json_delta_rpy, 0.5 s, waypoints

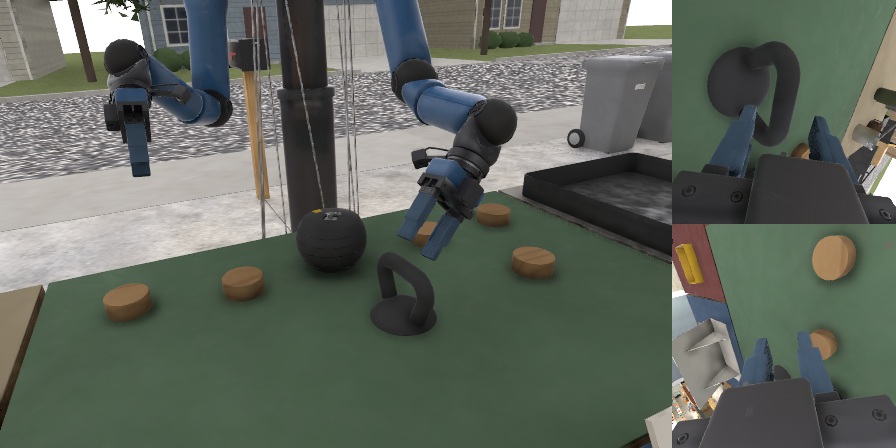R 559 -253 227, 67 22 -70, -63 -32 -71, 28. L 684 200 119, 42 -57 -70, 32 -64 70, 54. Camera 1301 73 424, -92 0 -40, 2 100 -4

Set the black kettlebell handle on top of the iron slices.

{"right": {"position": {"x": -0.1, "y": 0.0, "z": 0.1}}, "left": {"position": {"x": 20.2, "y": -25.7, "z": -33.7}}}
